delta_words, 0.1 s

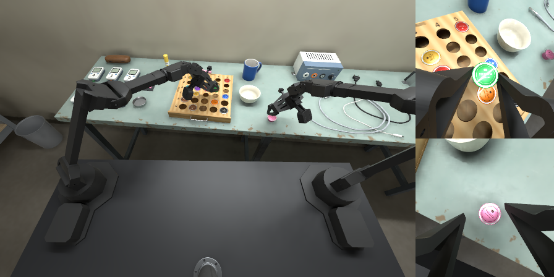R 306 577 530, -20 94 29, 83 0 56, 61. L 34 541 647, 59 74 32, 54 -7 -84, 36. Camera 1493, 0 84 55, 100 0 0

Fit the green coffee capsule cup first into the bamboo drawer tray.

R down 3 L right 4 down 14 away 6 tipaway 2 cw 1 tipleft 3 close 5
